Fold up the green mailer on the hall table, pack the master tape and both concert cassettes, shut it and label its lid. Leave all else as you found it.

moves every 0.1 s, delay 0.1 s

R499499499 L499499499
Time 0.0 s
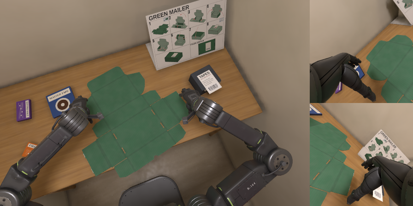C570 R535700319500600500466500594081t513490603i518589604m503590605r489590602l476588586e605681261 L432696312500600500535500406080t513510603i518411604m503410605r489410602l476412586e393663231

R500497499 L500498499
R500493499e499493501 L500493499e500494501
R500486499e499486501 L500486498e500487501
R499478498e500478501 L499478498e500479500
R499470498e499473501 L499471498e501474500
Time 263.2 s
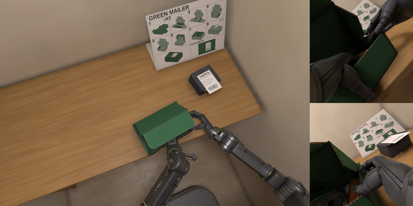C570 R540726308403521507507499600043t512512604i517568605m503568605r490568602l477569592e635713231 L521739292494597525518526405080t513510603i517417606m504411605r489410602l477412586e487710195

Rt496500500
Li500507501
Li500506501
Rt496499500
Li500505501
hold
Rt497500499
hold
hold
hold
Rt497499500
hold
Li499505501
hold
hold
Rt497499500 Li500504501
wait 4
Rt498500500
Li500504500
hold
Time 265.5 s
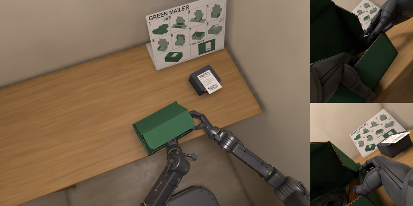C570 R540726308403521507507498600044t513511605i517568605m503568605r490568602l477569592e636713231 L521739292494597525518526405080t513510603i518417606m504411605r489410602l477412586e487710195

hold
Li499506502
Li499507502
Li499508502
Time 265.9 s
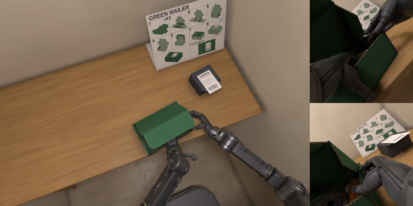C570 R540726308403521507507498600044t513511605i517568605m503568605r490568602l477569592e636713231 L521739292494597525518526405080t513510603i517417606m504411605r489410602l477412586e487710195

Rt497500499 Li499506501
hold
Li500505501
Rt497499500
hold
hold
hold
hold
hold
hold
Rt496499500
hold
hold
hold
hold
hold
hold
Rt497500499
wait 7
Rt496499500 Li499506501
hold
hold
Rt496499500
Li500507501
hold
Li500506501
Li500507501
hold
hold
hold
Rt497500500 Li499507502
hold
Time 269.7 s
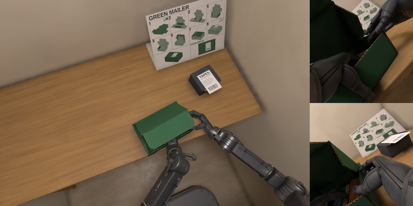C570 R540726308403521507507498600045t512511605i517568605m503568605r490568602l477569592e636713231 L521739292494597525518526405080t513510603i518417606m504411605r489410602l477412586e487710195

hold
hold
Li500507501
hold
Li500506501
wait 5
Li500507501
hold
hold
Li500508502
Li499509502
Rt497500499 L497504498i499508502
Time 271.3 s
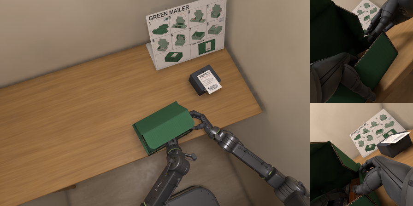C570 R540726308403521507507498600044t513511605i517568605m503568605r490568602l477569592e636713231 L521739292494597525518526405080t513510603i518417606m504411605r489410602l477412586e487710195

L494504496i499507501
R500501500 L491504495i500506501
R501500500 L489504494
R501500500 L488503493i499506501
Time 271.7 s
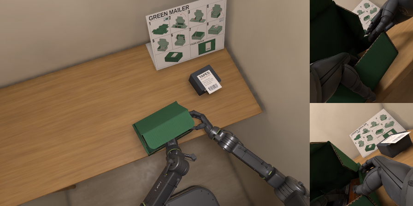C570 R540726308403521507507499600044t513511604i517568605m503568605r490568602l477569592e636712231 L519739291494597525518526405080t513510603i519417606m504411605r489410602l477412586e485710194

R501500500 L488503493
L488503493i498507501
Rt496500500 L489503493i497507501
L491503494
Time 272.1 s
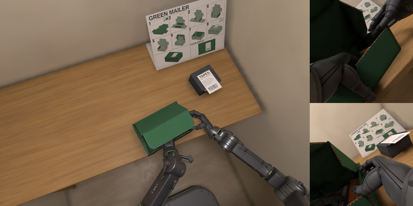C570 R541726309403521507507499600045t513511604i517568605m503568605r490568602l477569592e636712231 L516739290494597525518525405080t513510603i519416606m504410605r489410602l477412586e483710192

Li497508501
hold
Rt496501500
L498503499
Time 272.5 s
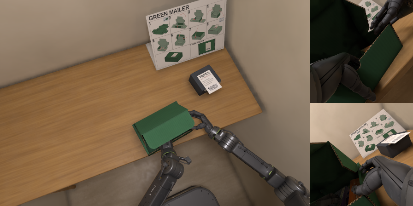C570 R541726309403521507507498600045t513510605i517568605m503568605r490568602l477569592e636712231 L515739289494597525518525405080t513510603i517417605m504410605r489410602l477412586e482710191

Li499508502
hold
hold
Rt496502500
hold
hold
Li499507501
hold
hold
Rt495502499
Li499508501
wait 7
L500493499
L503485501i498508502
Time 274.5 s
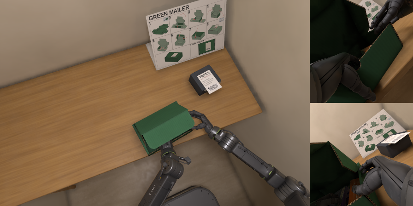C570 R541726309403521507507499600044t513511604i517568605m503568605r490568602l477569592e636712231 L515739289494597524518525405080t513510603i517417605m504411605r489410602l477412586e482710191

L511481505
L520484510i500499500
L526489512i501490498e517495521
Rt496502500 L529495514i502488497
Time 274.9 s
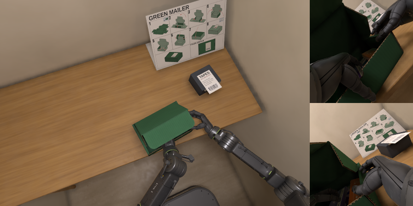C570 R540726309403522507507499600044t512511604i517568605m503568605r490568602l477569592e636712231 L518734290494597523518524405080t513510603i516423607m504411605r489410602l477412586e483709194

L527500514i501491498
L522507513
L515511509
L507513505
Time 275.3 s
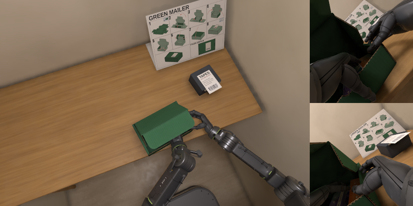C570 R541726309403521507507499600044t512511605i517568605m503568605r490568602l477569592e636712231 L527735295494597523518524405080t513510603i517411604m504411605r489410602l477412586e491708200

L502513501
L499513499
L496509497
L494505496
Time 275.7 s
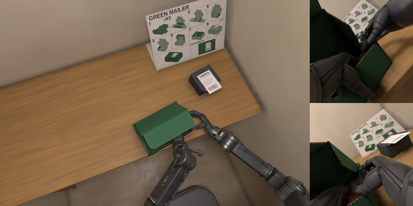C570 R541726309403521507507499600044t512511605i517568605m503568605r490568602l477569592e636712231 L527739296494597524518524405080t513511603i517411604m504410605r489410602l477412586e492709200

L491503494
L489502494
L489502493
L489502493m499503501
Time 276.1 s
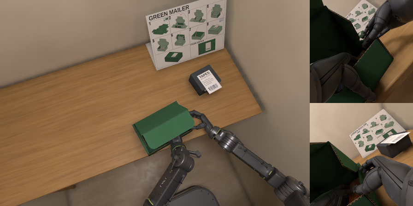C570 R541726309403521507507499600044t512511605i517568605m503568605r490568602l477569592e636712231 L525739294494597524518525405080t513511603i518411604m504408604r489410602l477412586e491709198

Rt496501500 L489502493m498504501
L489502494
L492501495i500501500m499503501
Lm501500500
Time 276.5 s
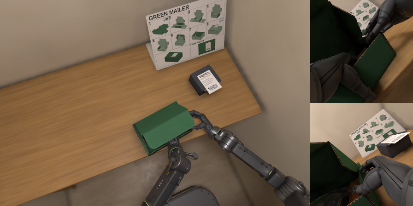C570 R541726309403521507507499600045t512511605i517568605m503568605r490568602l477569592e636712231 L522740293494597524518525405080t513511603i518409604m503411605r489410602l477412586e488710196

Rt497502499 Lm501499500
hold
hold
Lr500501500
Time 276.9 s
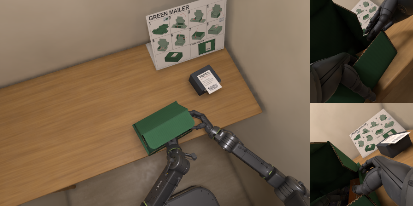C570 R541726309403521507507499600043t513512604i517568605m503568605r490568602l477569592e636712231 L521740292494597524518524405080t513510603i517415605m503411605r489409602l477412586e487710195

hold
Rt496500500
Lr500501500
Rt496499500
hold
L500497499
L500485497501500500500
L501471495504500501500e493496502
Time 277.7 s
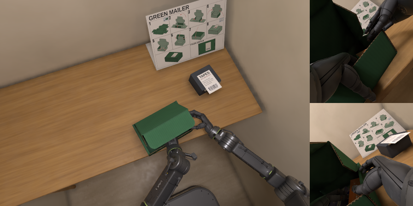C570 R541726309403521507507499600044t513511605i517568605m503568605r490568602l477569592e636712232 L521739292494597524518524405080t513510603i517415605m503411605r489410602l477412586e487710195

L504463494510499502500e494499498
L508463494516498503500e497503493
L511466494521497503500e502507489
L513469495524497503500
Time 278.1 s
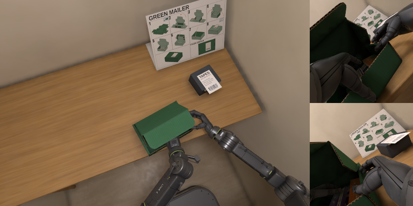C570 R541726309403521507507499600044t512511605i517568605m503568605r490568602l477569592e636712232 L523728291491593536519537409080t513510603i517414605m503411605r489410602l477412586e486710194

L512471497525498504500
L512473501525499505500
Rt497499500 L512476508524500506500
L511480515522500505500
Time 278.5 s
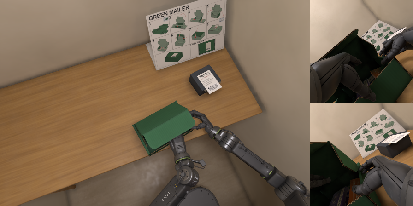C570 R541726309403521507507499600044t512511605i517568605m503568605r490568602l477569592e636712232 L526720291487581556519558421080t513510603i517414605m503411605r489410602l477412586e487712191

L508492525511500503500
L505504531499500499500
Rt497500499 L502515531487500497500e511486530
L501522526480500495500
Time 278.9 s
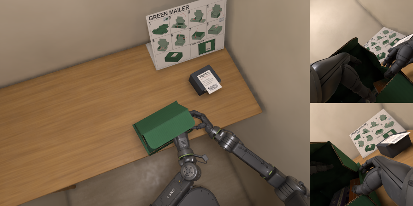C570 R541726308403522507507498600044t512511605i517568605m503569606r490568602l477569592e636712232 L529717300485576563517565426080t508515601i517414605m503411605r489410602l477412586e492711196

Rm500499500 L500529522477500495500t505495502
R499502501 L500535518477500494500t509493504
Rt497496500m500497499 L500539514477500494500t512492504
Rm500496499 L499543510479500494500t516491505
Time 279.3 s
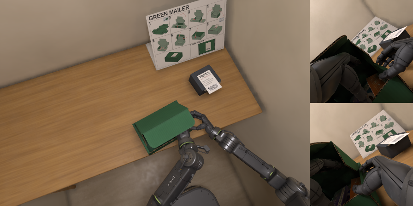C570 R541726308403521507507498600044t512512604i517568605m503570606r490568602l477569592e636712232 L530721304490591539520541411080t499515599i517414605m503411605r489410602l477412586e496705206

Rt498497500 L498544507485499496500t520490506
L498502503501500500500t523488507
Rm501497500 Lt529487508
Lt532485508
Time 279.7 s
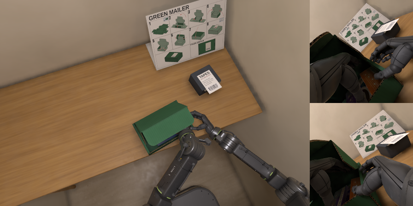C570 R541726308403521507507498600045t513510604i517568605m503567605r490568602l477569592e636712232 L531722305491596526520527406080t501514600i517414605m503411605r489410602l477412586e498702210

R498501501t497500500 Lt530485505
Lt524484504
L500504500506499500500
Rt496501500m500499500 L500501499508499500500t510488502
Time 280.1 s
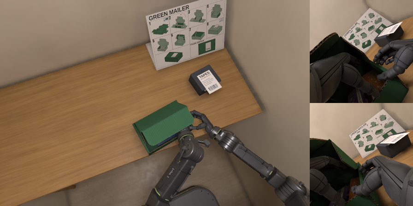C570 R541726308403522507507498600045t514510604i517568605m504567605r490568602l477569592e636712232 L531721305492595531520532407080t525509604i517413605m503411605r489410602l477412586e497703209

R499500500 L499496496510499501500t504490502
R500500502500499500500m500500501 L499493495512499501500t501491502
R502500503499499500500t495501500 L499490495513499501500t498492502
R503499504t495501500 L498490499516499502500t496495501
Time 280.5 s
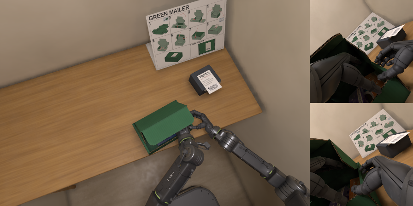C570 R541726309403521507507499600044t514510605i517568605m504567605r490568602l477569592e636712232 L531720304491592539520540411080t529506604i517413605m503411605r489410602l477412586e496705206

R504499503499499501500 L497493502516499503500t491501500
R503499502m500501499 L497501504t488508499
Rt496501499 L497506505t489509498e499500498
Rm500501500 L498508503t492506498
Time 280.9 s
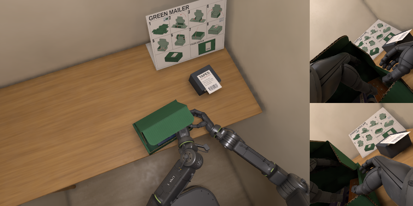C570 R542726310402521505506501600045t512510605i517568605m504567605r490568602l477569592e638710234 L530718306489585552520553418080t516507604i517413605m503411605r489410602l477412586e495707203

Rt496502499
hold
L500500499
hold
hold
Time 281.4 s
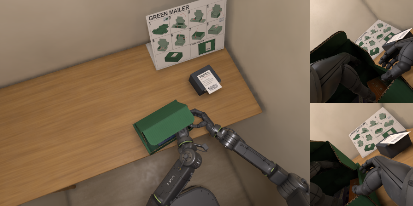C570 R542726310402521505506501600044t512511605i517568605m504568606r490568602l477569592e638710234 L529720306489584553520554418080t512510603i517413605m503411605r489410602l477412586e495707203

hold
hold
hold
hold
Rt497500500
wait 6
Rt497501500
hold
hold
hold
L500507502494499499500
L501515505488497498500
L502521506483497496500
L503523504481498496500
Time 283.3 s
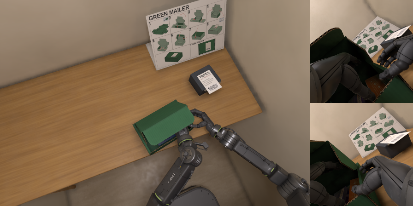C570 R542726310402521505506501600044t512511605i517568605m504568606r490568602l477569592e638710234 L530724308489589544523545414080t512510603i517413605m503411605r489410602l477412586e497706205

L503520502484499496500
Rt497501500 L502516500488500497500
L501512500492500498500e501494507
L501510499494500498500e497493507
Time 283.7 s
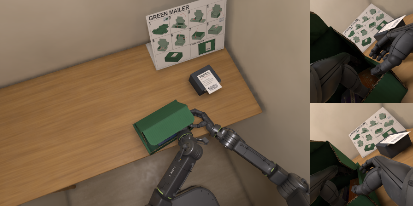C570 R542726310402521505506501600044t512511605i517568605m504568606r490568602l477569592e638710234 L530729308492595531524532408080t512510603i517413605m503411605r489410602l477412586e500704208

L501510499496500499500e495493507
L500511499e496494505
L499511500498500500500
L499510500
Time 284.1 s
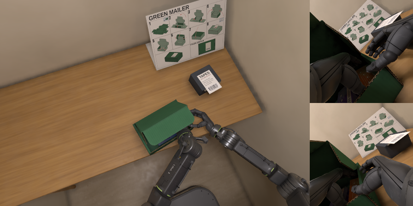C570 R542726310402521505506501600044t513511605i517568605m504568606r490568602l477569592e638710234 L531733308493596526525527407080t512510603i517413605m503411605r489410602l477412586e499702210

L499507499
Rt498501499
hold
Lt501501500
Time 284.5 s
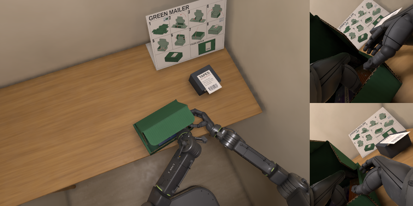C570 R542726310402521505506501600044t513511604i517568605m504568606r490568602l477569592e638710234 L531735308493596525525526407080t512510603i517413605m503411605r489410602l477412586e499702210

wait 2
Rt497500500
hold
Lt499500500
L498499501503500500500
L497498504505500501500
L495497506507500501500
Rt497500500 L494497507508500502500
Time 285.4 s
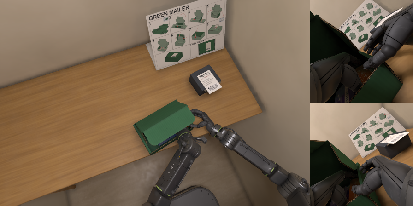C570 R542726310402521505505501600044t513511604i517568605m504568606r490568602l477569592e638710234 L530735308493596527525528407080t513511603i517413605m503411605r489410602l477412586e499702210

L494497507508500502500t500499501
L494497507508500502500
Rt497500500 L494497507508500502500
L494497506507500502500t500498501
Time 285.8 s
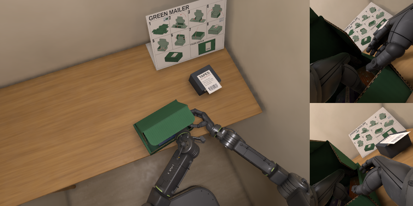C570 R542726310402521505505501600044t513511604i517568605m504568606r490568602l477569592e638710234 L529734311491593535524536410080t512512603i517413605m503411605r489410602l477412586e498702209

L496498504
L497499502503500501500t501498501
Lt501500500
hold
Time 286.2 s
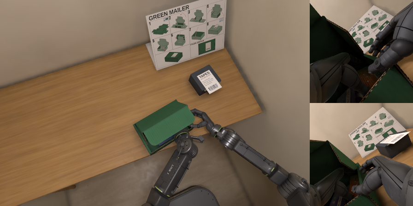C570 R542726310402521505505501600044t513511605i517568605m504568606r490568602l477569592e638710234 L527734313489591541523542412080t513511603i517413605m503411605r489410602l477412586e498703209

Lt500499500
hold
hold
L499499499t499498501
L498499499
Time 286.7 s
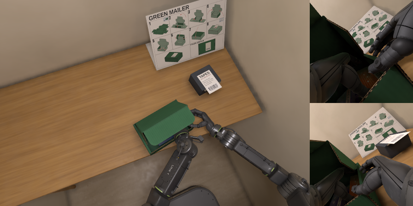C570 R542726310402521505505501600044t513511605i517568605m504568606r490568602l477569592e638710234 L527734313489590541523543413080t513512603i517413605m503411605r489410602l477412586e498703209

L495499497
L492500495
L490500493
L489500492
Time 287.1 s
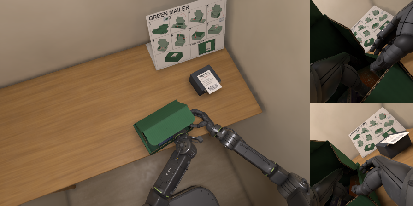C570 R542726310402521505505501600044t513511605i517568605m504568606r490568602l477569592e638710234 L526734313489591541523543413080t513511603i517413605m503411605r489410602l477412586e497703209

L488500492t498497501
L488500492
L488500492
L488500493
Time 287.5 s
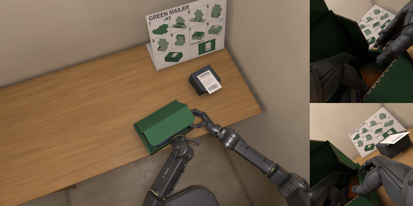C570 R542726310402521505505501600044t513511605i517568605m504568606r490568602l477569592e638710234 L522734310489590541523543413080t513510603i517413605m503411605r489410602l477412586e494704206

L488499493
L489499493t501501500
L492499495
hold
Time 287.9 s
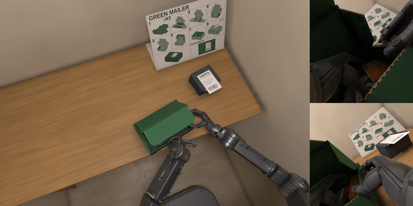C570 R542726310402521505505501600044t513511605i517568605m504568606r490568602l477569592e638710234 L518734308489590541523543413080t512510604i517413605m503411605r489410602l477412586e491705204

Lt500501500
hold
hold
hold
L507500498497500499500e501497505
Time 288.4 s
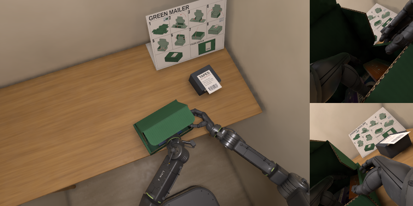C570 R542726310402521505505501600044t513511605i517568605m504568606r490568602l477569592e638710234 L518734308489590541523543413080t513510603i517413605m503411605r489410602l477412586e490705203

L515500497495500498500
L522500501494500498500
L524499506
L524499511499500500500
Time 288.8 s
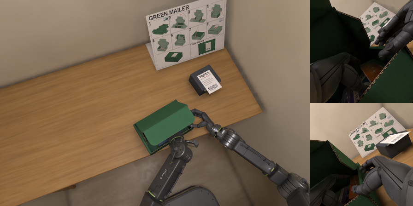C570 R542726310402521505505501600044t513511605i517568605m504568606r490568602l477569592e638710234 L523734308491593536524538411080t513510603i517413605m503411605r489410602l477412586e493704206

L521498514502500501500
L512497514504500501500
L503497512504500501500
L497498510504500501500
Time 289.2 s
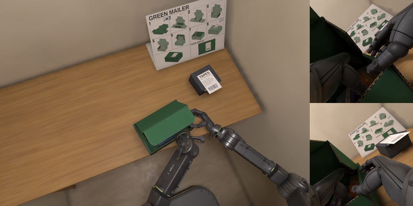C570 R542726310402521505505501600044t513511605i517568605m504568606r490568602l477569592e638710234 L528734313490592539524540411080t513510603i517413605m503411605r489410602l477412586e499702210

L494499509
hold
Rt497500499 L497499504
Lt499495502
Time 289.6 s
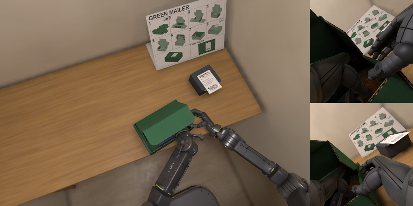C570 R542726310402521505505501600043t513512604i517568605m504568606r490568602l477569592e638710234 L527733315489591540524542412080t513516601i517413605m503411605r489410602l477412586e500701211

L498499501501500500500t499493503
Lt499491503
Rt497498500 Lt499490504
Lt499489504
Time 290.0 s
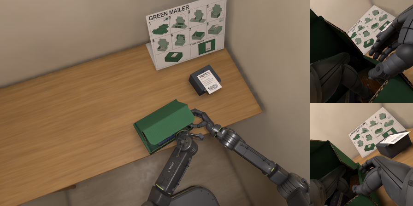C570 R542726310402521505505501600043t513512604i517568605m504568606r490568602l477569592e638710234 L527733316489591541524542412080t514514602i517413605m503411605r489410602l477412586e500701211

hold
Rt497498500 Lt498490503
L496500498
Rt497497500 L492500495t498490503
L488500493
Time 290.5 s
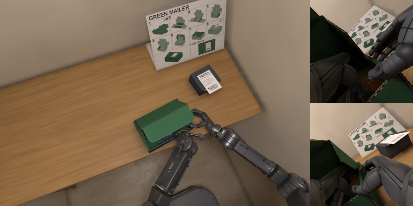C570 R542726310402521505506501600044t513512604i517568605m504568606r490568602l477569592e638710234 L527733316489591541524542412080t514512603i517413605m503411605r489410602l477412586e499702211

L486500492
L484500491t495491502
L485500491
L484500492t494492502e485501493
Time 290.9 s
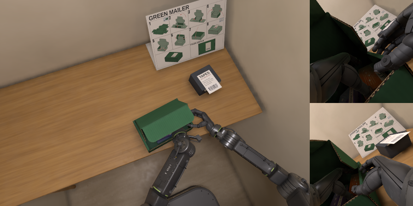C570 R542726310402521505506501600044t513511604i517568605m504568606r490568602l477569592e638710234 L524733313489591541524542413080t515510603i517413605m503411605r489410602l477412586e495703208

L485500493t495492502e485500494
L485500493t496492502
Rt496498500 L485500493
Rm500499499 L488500495
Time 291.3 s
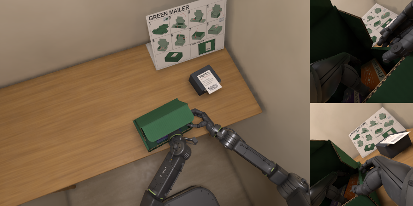C570 R542726310402521505506501600044t513511604i517568605m504568606r490568602l477569592e638710234 L519733311489591541524542413080t511510603i517413605m503411605r489410602l477412586e491704206

L492500497t499493502
Lt500493502
Lt501494502
hold
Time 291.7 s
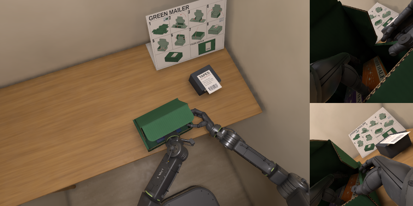C570 R542726310402521505506501600045t513510605i517568605m504568605r490568602l477569592e638710234 L517734310489591541524542413080t510509604i517413605m503411605r489410602l477412586e490704205

Rm499499500 Lt501495502
Lt502495501
Rt496499500m500498501 L501497497500503500500t502496501
L504495494501506500500
L505487491503507501500
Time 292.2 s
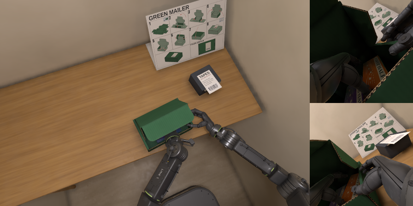C570 R542726310402521505506501600045t513510605i517568605m503568605r490568602l477569592e638710234 L517733310490591541523542412080t512508603i517413605m503411605r489410602l477412586e490704205

L503478489506505502500t501498501
Rt496500499m500499500 L501471487510503502500t500503500
L499467485513501502500t500505499
Rt497501499 L498468483516500503500
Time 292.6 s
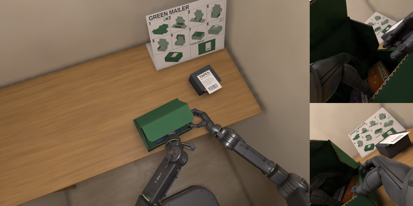C570 R542726311402521506506501600045t513510605i517568605m503567606r490568602l477569592e638710234 L518727307491587548517549414080t513506605i517413605m503411605r489410602l477412586e486704202

L499468481518500504500t500503499e490508481
L501472477518500504500
L504476473518500503500
Rt496499500 L507483469515500503500
